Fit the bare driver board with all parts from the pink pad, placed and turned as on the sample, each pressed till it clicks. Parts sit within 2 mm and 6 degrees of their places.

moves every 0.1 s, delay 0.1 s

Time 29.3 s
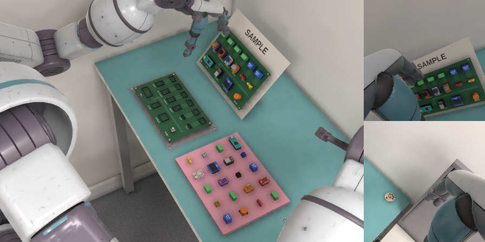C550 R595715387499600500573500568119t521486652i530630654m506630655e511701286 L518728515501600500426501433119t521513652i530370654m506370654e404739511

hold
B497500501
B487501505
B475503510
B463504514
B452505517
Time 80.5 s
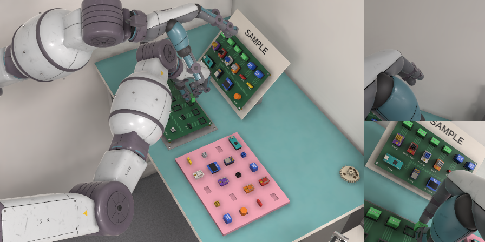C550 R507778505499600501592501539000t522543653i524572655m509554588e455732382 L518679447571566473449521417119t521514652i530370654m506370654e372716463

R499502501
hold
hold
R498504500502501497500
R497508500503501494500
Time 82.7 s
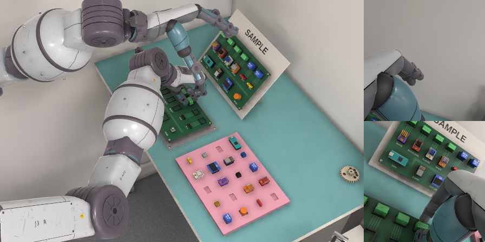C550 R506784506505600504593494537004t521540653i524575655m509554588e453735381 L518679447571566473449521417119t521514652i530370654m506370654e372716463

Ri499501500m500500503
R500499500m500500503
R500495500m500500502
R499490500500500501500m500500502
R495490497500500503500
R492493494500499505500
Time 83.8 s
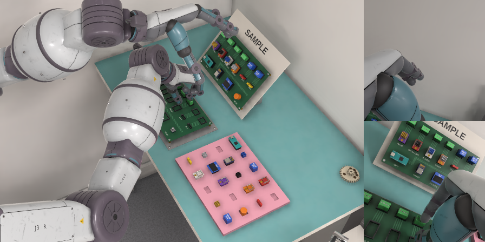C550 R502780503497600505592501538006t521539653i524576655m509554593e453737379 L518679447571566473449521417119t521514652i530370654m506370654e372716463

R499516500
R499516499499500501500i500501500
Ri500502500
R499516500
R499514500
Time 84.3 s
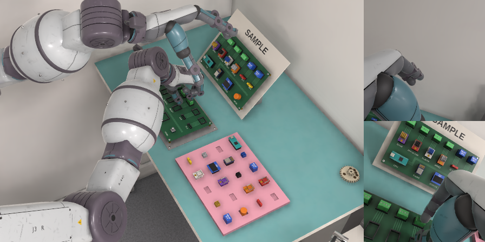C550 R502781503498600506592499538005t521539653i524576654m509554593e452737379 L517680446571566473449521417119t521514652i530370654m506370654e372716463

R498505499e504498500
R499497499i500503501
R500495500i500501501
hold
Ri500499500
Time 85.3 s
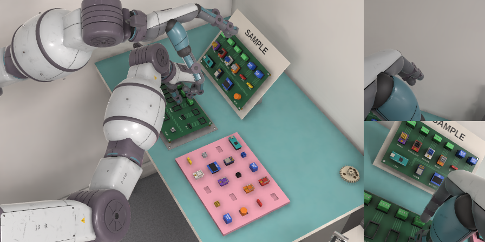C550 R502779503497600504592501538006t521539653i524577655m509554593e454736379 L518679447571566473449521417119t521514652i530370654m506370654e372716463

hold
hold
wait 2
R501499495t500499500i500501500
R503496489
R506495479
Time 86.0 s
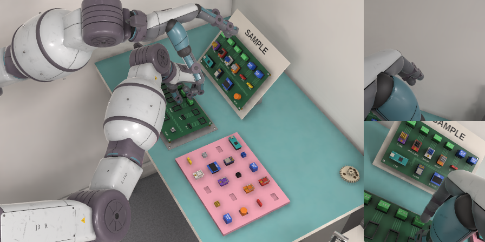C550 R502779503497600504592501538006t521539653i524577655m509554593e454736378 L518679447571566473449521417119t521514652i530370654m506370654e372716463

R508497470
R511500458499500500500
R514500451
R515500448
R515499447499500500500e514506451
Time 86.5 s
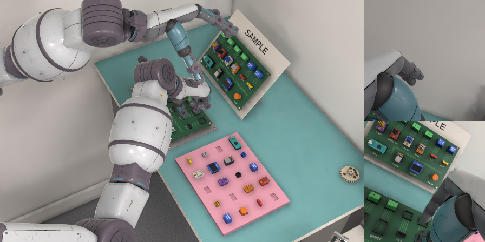C550 R507777484498600504592501538007t521538653i524577655m509554593e459741361 L518679447571566473449521417119t521514652i530370654m506370654e372716463

R515500447
R515501447
R515502447499499500500
R515502447
R515502447
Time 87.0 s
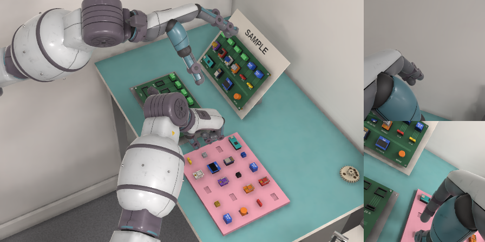C550 R515776455499600503592500539007t521538653i524577655m509554593e464744333 L518679447571566473449521417119t521514652i530370654m506370654e372716463

R515501447498500501500e508492451
R515501448498500500500e508489451
R515501448
R515503448
R515504450499500500500
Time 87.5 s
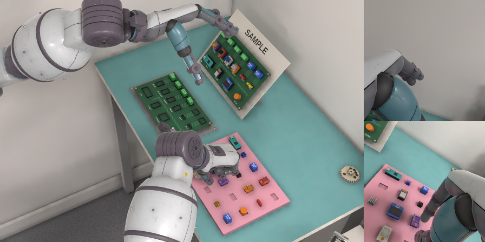C550 R523777426500600502592500539007t521538653i524577655m509554593e467740306 L518679447571566473449521417119t521514652i530370654m506370654e372716463

R512505458
R509505467
R506507478
R504509487
R502506494
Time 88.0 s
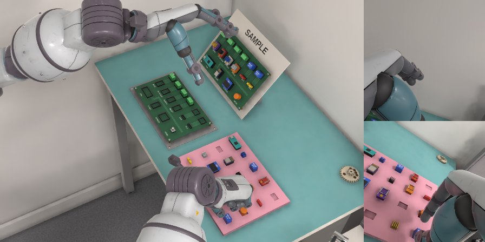C550 R529779405500600501592500540007t521538653i524577655m509554593e466734286 L518679447571566473449521417119t521514652i530370654m506370654e372716463

hold
hold
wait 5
R499499500
hold
R500500500
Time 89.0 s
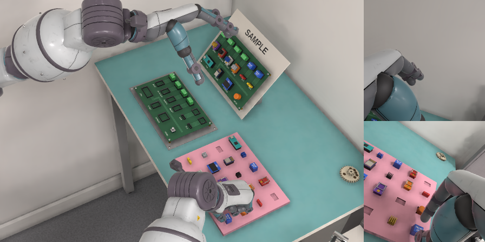C550 R529780404500600501592500539007t521538653i524577655m509554593e466734285 L518679447571566473449521417119t521514652i530370654m506370654e372716463

hold
R500503500
R500509500
R500512500500500499500
R500512500
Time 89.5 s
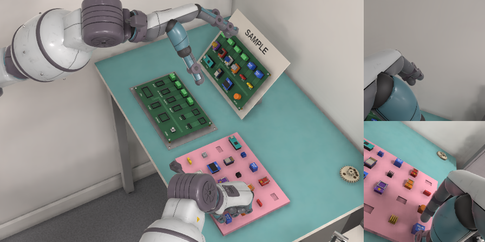C550 R530782404500600501592500539007t521538653i524577655m509554593e465735285 L518679447571566473449521417119t521514652i530370654m506370654e372716463

R500508500
hold
R500503500t500502500i500498500
Rt500505500i500494500
hold
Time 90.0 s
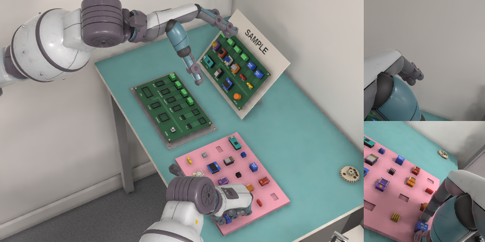C550 R529784404500600501592499539007t521539653i524577655m509554593e464736285 L518679447571566473449521417119t521514652i530370654m506370654e372716463

Rt501506500i501494500
Rt501501499i501497499
Rt501504498i501494498m500500498
Rm500499496
Rt500505499
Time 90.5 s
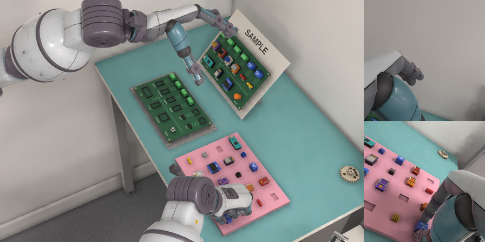C550 R530785404501600501592499539002t521541653i524572655m509554592e464736285 L518679447571566473449521417119t521514652i530370654m506370654e372716463

Rm500500496
hold
Rm500500497
Rm500501497
R500501499
R500500499
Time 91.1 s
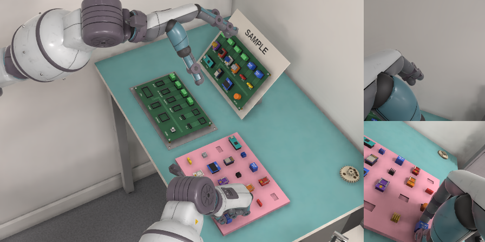C550 R530785404501600501592499539002t521541653i524572655m509554586e464736285 L518679447571566473449521417119t521514652i530370654m506370654e372716463

R500498500
R501496500
R501493500
R500491500e505494499
R499490504
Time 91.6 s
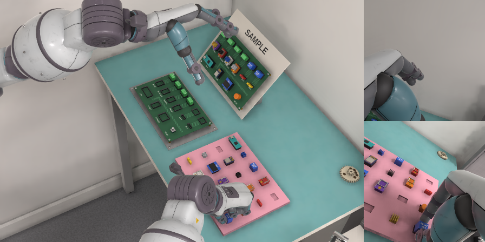C550 R530783404501600501592499539002t521541653i524572655m509555585e465735285 L518679447571566473449521417119t521514652i530370654m506370654e372716463

R498489510
R495491519
R494492529
R492495539
R491497546
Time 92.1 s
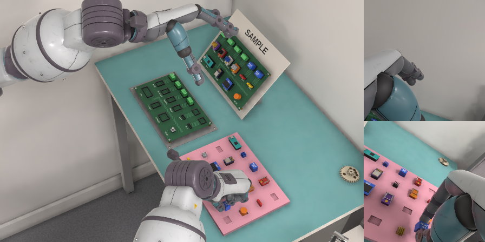C550 R528778412500600501592499539002t521541653i524572655m509555585e467736292 L518679447571566473449521417119t521514652i530370654m506370654e372716463

R490497549499500500500
R490496549
R489497549500500500500e500505547
R489499549e499504546
R490499549e497503547
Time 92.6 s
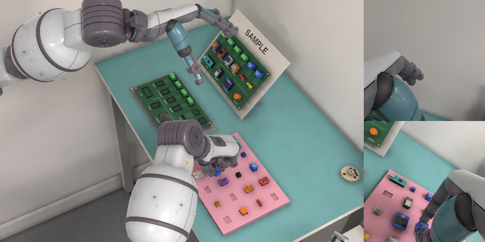C550 R523776438500600500592500539002t521541653i524572655m509555585e467741319 L518679447571566473449521417119t521514652i530370654m506370654e372716463

R490500549
R490498549
R489499549
R489500548
R490500548
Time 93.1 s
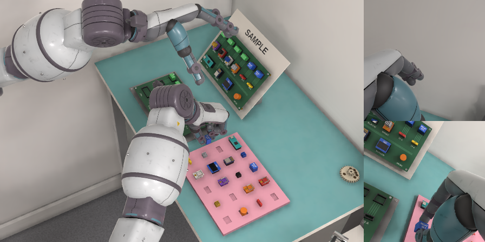C550 R517776465499600500592501539002t521541653i524572655m509555585e465742345 L518679447571566473449521417119t521514652i530370654m506370654e372716463

R490501548
R491502546e492489541
R492503539
R494504530
R495507519
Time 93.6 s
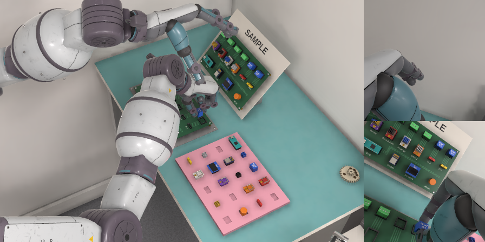C550 R512777490499600500592501539002t521541653i524572655m509555585e460736369 L518679447571566473449521417119t521514652i530370654m506370654e372716463

R498507511t502505499
R500505505
hold
hold
R499503500501500500500
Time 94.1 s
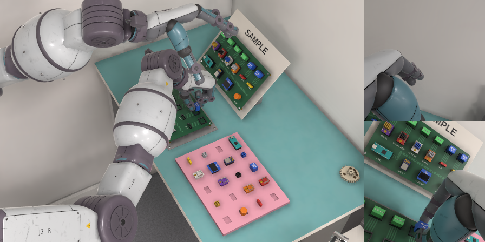C550 R511780496499600500592501539002t522541653i524572655m509555585e458735375 L518679447571566473449521417119t521514652i530370654m506370654e372716463

R499506500
R499507499
R500505500
R500504500
R499504500
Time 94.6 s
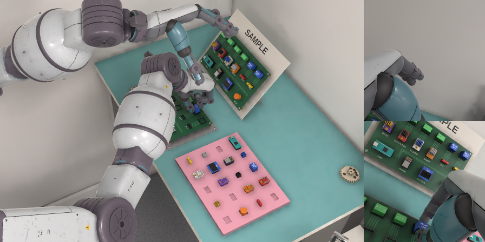C550 R511782496499600501592500539002t522541653i524572655m509555585e457736374 L518679447571566473449521417119t521514652i530370654m506370654e372716463

R499504500
R500503500
hold
hold
hold
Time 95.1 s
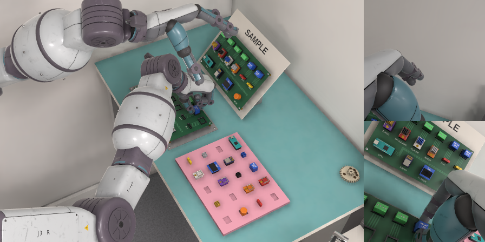C550 R511783496499600501592500539002t522541653i524572655m509555585e457736374 L518679447571566473449521417119t521514652i530370654m506370654e372716463

R500501500
Rt500503499i500497499
Rt500501500i500499500
Rt500499500i500501500
R500500500500500501500
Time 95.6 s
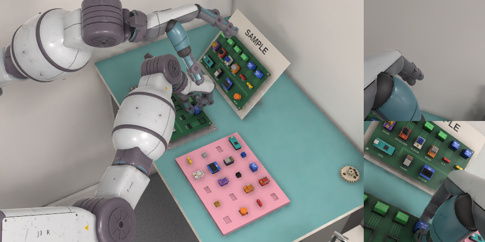C550 R511783496499600501592500539003t521541653i524573655m509555585e457736374 L518679447571566473449521417119t521514652i530370654m506370654e372716463

Rt500499500i500501500
Rt500499500i500501500
Rt500497500i499503500
hold
Ri499504500m500500502
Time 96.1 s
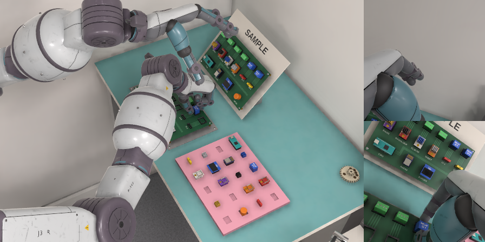C550 R511783496498600501592501539007t521538653i524576655m509555585e457736374 L518679447571566473449521417119t521514652i530370654m506370654e372716463

Rt500501500i500502500m500500503
Rt500501500
R500494500m500500503
R499489499m500500503
R495488496501500500500
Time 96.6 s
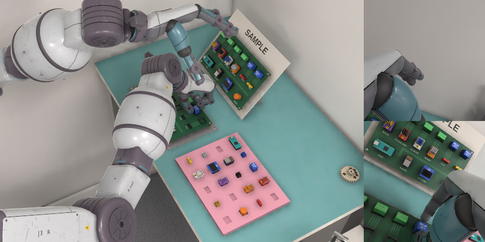C550 R511782496499600501592501539008t521538653i524578655m509555589e457736374 L518679447571566473449521417119t521514652i530370654m506370654e372716463

R489492494503500501500m500500503
R489497493503500502500
R493500495
R497502497m500500501
R498505500
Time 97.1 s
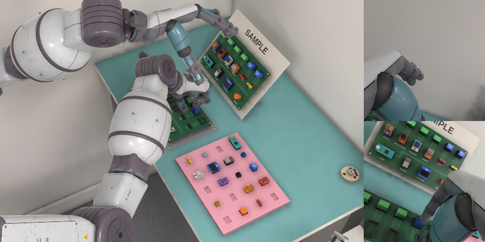C550 R506779494497600505592501539008t521538653i524578655m509555592e456739370 L518679447571566473449521417119t521514652i530370654m506370654e372716463

R500510500
R499516500
R499517499i500501500
hold
hold
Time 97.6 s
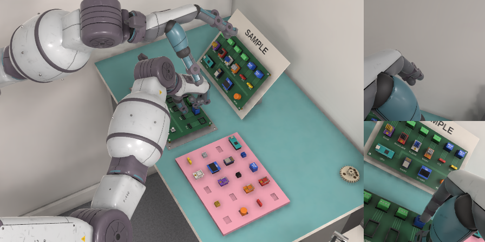C550 R506780494499600506592499539008t521538653i524578655m509555593e456739370 L517679446571566473449521417119t521514652i530370654m506370654e372716463

R499514500
R499505500e504498500
R499497500
R500496500
R501496501
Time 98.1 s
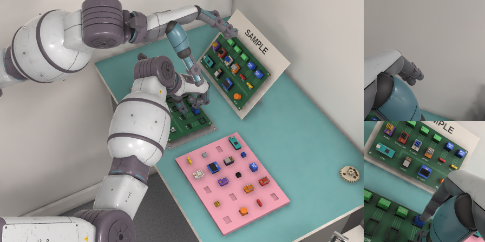C550 R506779493498600505592500539009t521538653i523579655m509555593e457740369 L518680447570566473449521417119t521514652i530370654m506370654e372717463

R500496501500500501500
hold
hold
hold
R501503500
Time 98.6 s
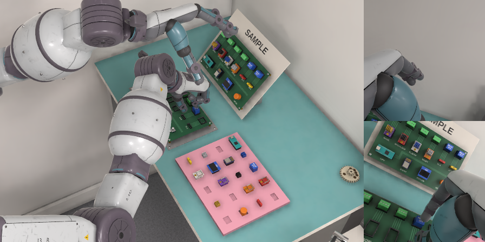C550 R506778494497600505592501539009t521538653i524579655m509555593e457739370 L518679447571566473449521417119t521514652i530370654m506370654e372716463

hold
hold
hold
hold
hold
R503499496i500499500
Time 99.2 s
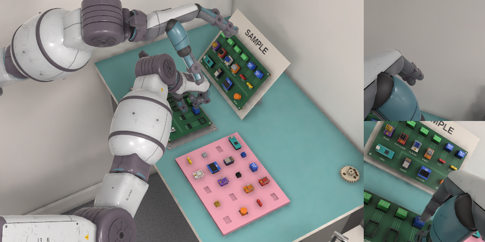C550 R506778494497600505592501539009t521538653i524579655m509555593e457739370 L518679447571566473449521417119t521514652i530370654m506370654e372716463

R507497491
R514497484
R521498477499500500500
R529499468
R534499462499500500500
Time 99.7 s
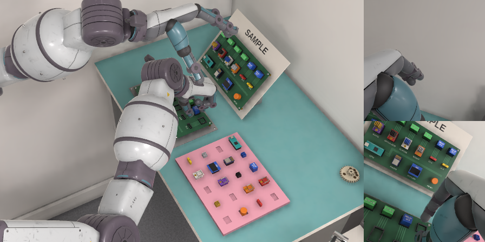C550 R512777487497600504592501539008t521538653i524578655m509555593e460739364 L518679447571566473449521417119t521514652i530370654m506370654e372716463

R536501459e518497467
R536499460499500499500e518495467
R536500460e516495468
R536502460499500500500
R536502460499500500500
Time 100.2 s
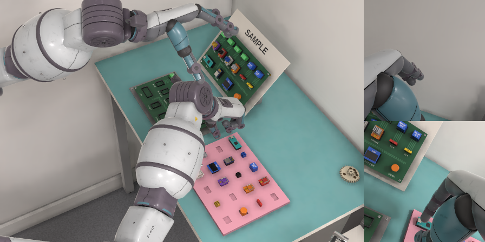C550 R531776466499600503592500539008t521538653i524578655m509555593e469738347 L518679447571566473449521417119t521514652i530370654m506370654e372716463

R534504462
R529505468499500499500
R522506475
R515507483
R509509490499500500500
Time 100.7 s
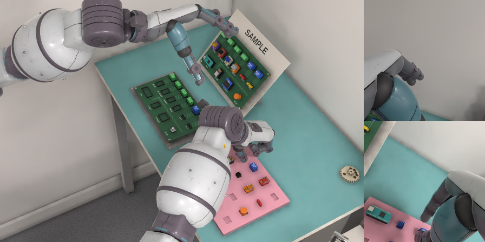C550 R548778447499600501592500539008t521538653i524578655m509555593e474735333 L518679447571566473449521417119t521514652i530370654m506370654e372716463

R504506496
hold
hold
hold
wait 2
R500499500
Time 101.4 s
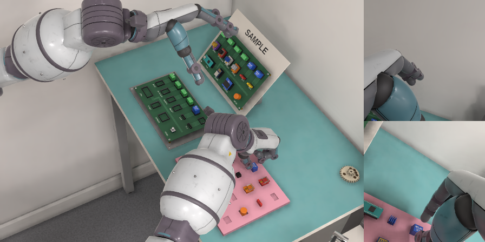C550 R550780444500600501592500539008t521538653i524578655m509555593e474735332 L518679447571566473449521417119t521514652i530370654m506370654e372716463

hold
hold
hold
R499507501
R499513501500501500500
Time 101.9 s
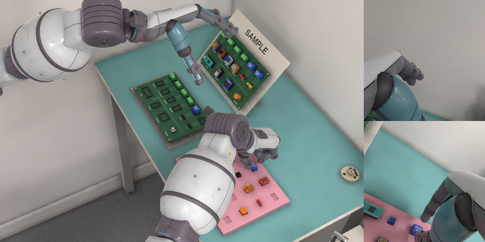C550 R551780444500600501592500539008t521538653i524578655m509555593e474735332 L518679447571566473449521417119t521514652i530370654m506370654e372716463

R500514501
R501510500
R500505500
hold
Rt500502500i500498500
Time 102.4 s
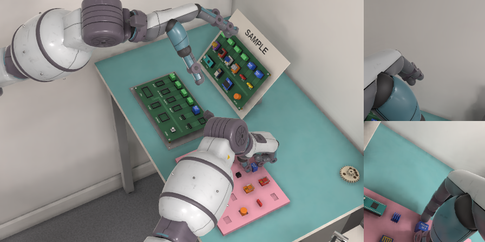C550 R550785445500600501592500539008t521538653i524578655m509555593e473736333 L518679447571566473449521417119t521514652i530370654m506370654e372716463

Rt500505500i500495500
R500503499500500500500
R500503499t500505500i501494500
Rt500499500i501493500
Rt500502499i500496499
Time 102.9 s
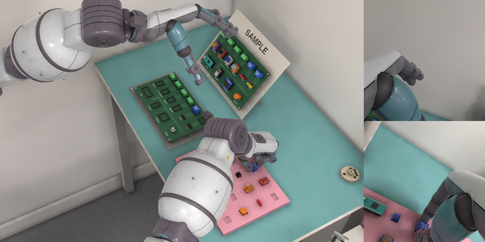C550 R550785445500600501592499539003t521542654i524574656m509555593e472737332 L518679447571566473449521417119t521514652i530370654m506370654e372716463

Rt501505499i501495498m500499497
Rt501507498m500499496
Ri501494498m500500496
Rt500506499m500500496
Rm500500496
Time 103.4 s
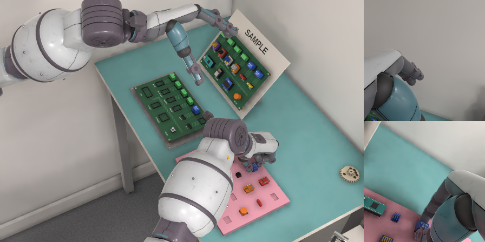C550 R550785445500600501592499539001t522542653i524574655m509554588e472737332 L518679447571566473449521417119t521514652i530370654m506370654e372716463

hold
hold
R500501500
R500500500
R500498500
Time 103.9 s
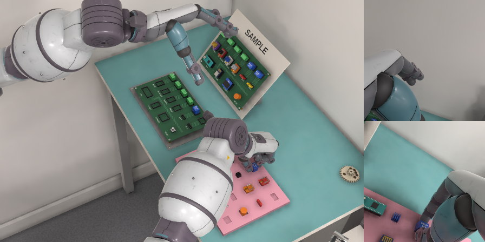C550 R550785445500600501592500539001t521542654i524573655m509554585e472737332 L518679447571566473449521417119t521514652i530370654m506370654e372716463

R500496499e503496497
R500493499
R500491500
R496490504
R493488510
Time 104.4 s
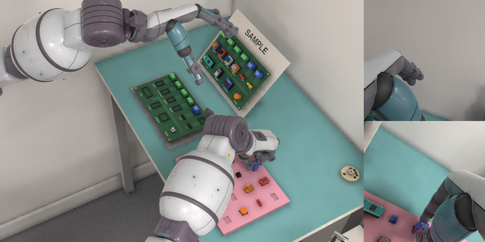C550 R550782444500600501592500539001t521542654i524573655m509554585e474735332 L518679447571566473449521417119t521514652i530370654m506370654e372716463

R487489518
R480492524
R473495533
R467496540
R465496543e490503533
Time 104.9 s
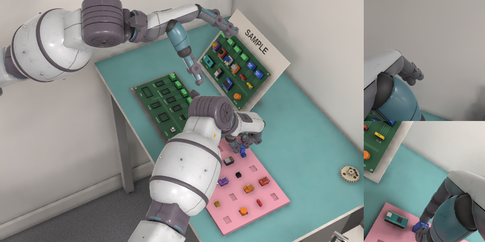C550 R540777458499600501592500539001t521542654i524573655m509554585e472736340 L518679447571566473449521417119t521514652i530370654m506370654e372716463

R465497543e489501534
R466500542e487501535
R467501540e485501534
R471504534e486501528
R478505527
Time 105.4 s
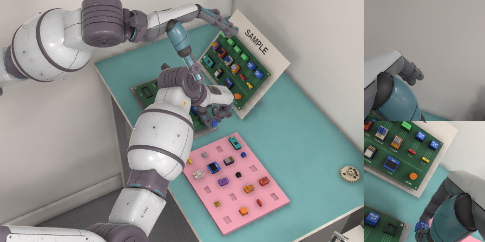C550 R521777480499600500592501539001t521542654i524573655m509554585e465737359 L518679447571566473449521417119t521514652i530370654m506370654e372716463

R486505518
R491507510
R496506504
hold
R500500500t502506499m500500499
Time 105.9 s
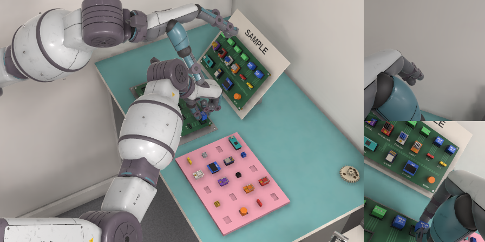C550 R515780488499600500592500539001t521542654i524573655m509554585e461737367 L518679447571566473449521417119t521514652i530370654m506370654e372716463

hold
R500501500
R500504500501501500500
R499506500502502501500
R499507500
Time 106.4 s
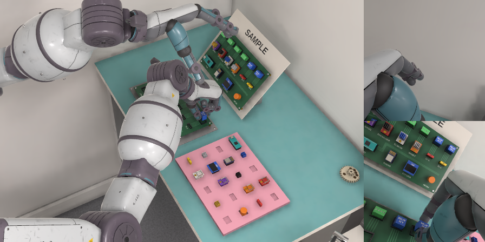C550 R515780488499600502593500538001t522542654i524573655m509554584e460738367 L518679447571566473449521417119t521514652i530370654m506370654e372716463

R500505500
R500504500
R500503500
R500503500
R500503500
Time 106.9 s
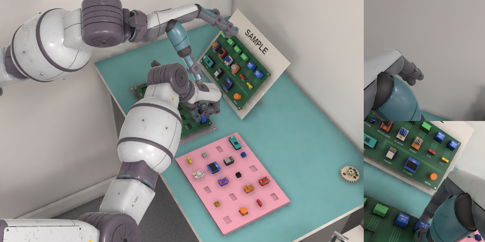C550 R515783488499600502593501537001t522542654i524573655m509554584e459739366 L518679447571566473449521417119t521514652i530370654m506370654e372716463

hold
R500501501
hold
hold
Rt501504498i501496499
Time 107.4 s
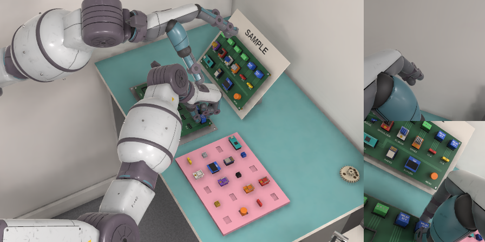C550 R515783488499600502593501537001t522542654i524573655m509554584e459739366 L518679447571566473449521417119t521514652i530370654m506370654e372716463

Rt500501500i500499500
Rt500499500i500501500
hold
Rt500499500i500501500
Ri500501500
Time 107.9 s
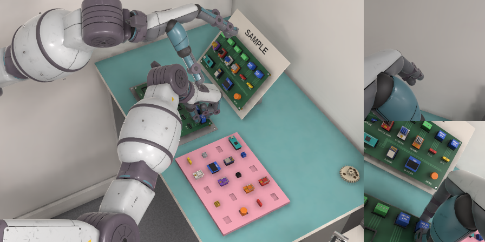C550 R515784488498600502593501537003t521541654i524575655m509554584e459739366 L518679447571566473449521417119t521514652i530370654m506370654e372716463

Rt500497500i499503500
Rt500496500i499504500m500500503
Rm500501504
Rt500499499i500501499m500501504
Rm500500503
Rt500501500m500500503
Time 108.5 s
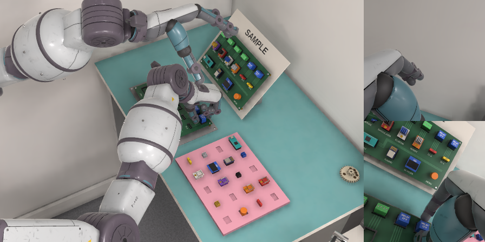C550 R515783488499600502593501537010t521537654i523579655m509555588e459739366 L518679447571566473449521417119t521514652i530370654m506370654e372716463

R500499500m500500503
R500494500
R499489499m499500502
R495488496
R490492493501499501500m500500501
